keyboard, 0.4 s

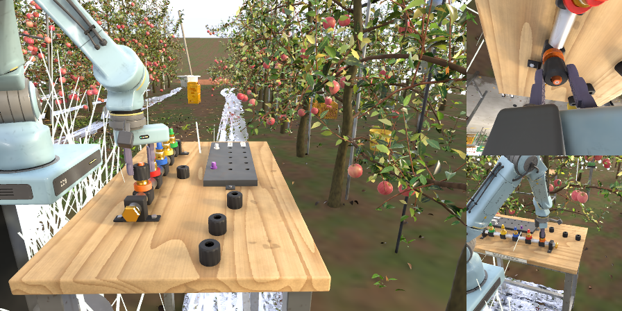R -211 211 582, 0 100 0, 88 0 47, 32. Camera 1155, 0 30 95, 100 0 0

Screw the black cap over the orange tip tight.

> w13 e45 x10
